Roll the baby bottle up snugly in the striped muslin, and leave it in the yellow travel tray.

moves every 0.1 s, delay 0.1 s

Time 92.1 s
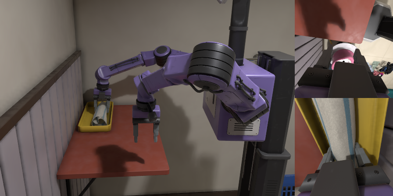C518 R433640604491600499401491492057e518561607 L495616471499600509600500505060e531532396

hold
R500501500500500500524
R498500500
R497500500
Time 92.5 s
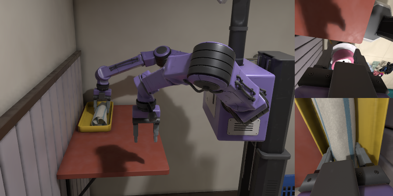C518 R432641604491600499401491492081e517562606 L495616471499600509600500505060e531532396

hold
hold
hold
hold
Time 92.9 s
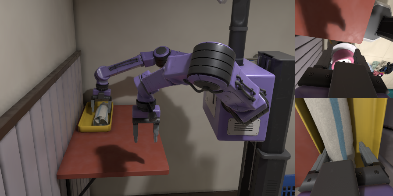C518 R432641604491600499401491492081e517562606 L495616471499600509600500505060e531532396

hold
hold
R500487500
R501474500500500500513
R503460499
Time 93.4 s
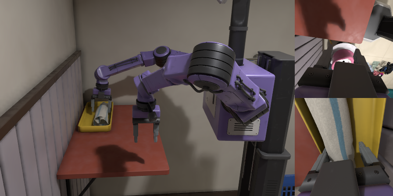C518 R432637604491600499401491492090e518560606 L495617471499600509600500505060e531532396

R505454498e510480507
R508448492e512476507
R511447485e513474506
R512454482e512476504
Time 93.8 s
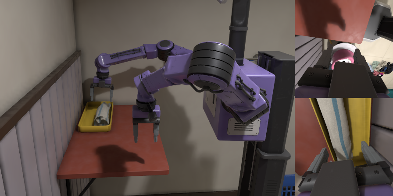C518 R434619601491600499401491492094e522551609 L495617471499600509600500505060e531532396

R511465482
R507481489
R503492495
hold
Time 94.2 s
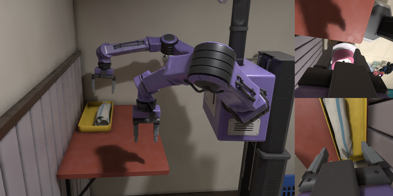C518 R437609597491600499401491492094e525546609 L495616471499600509600500505060e531532396

hold
hold
hold
hold
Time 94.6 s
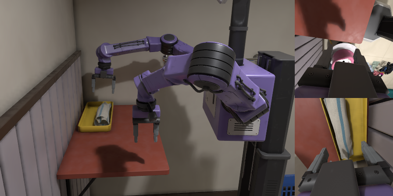C518 R437609597491600499401491492094e525546609 L495616471499600509600500505060e531532396

hold
hold
hold
hold
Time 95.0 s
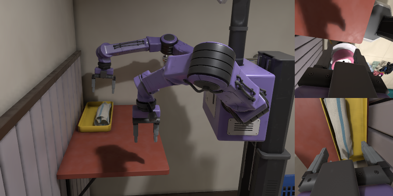C518 R437609597491600499401491492094e525546609 L495616471499600509600500505060e531532396

done
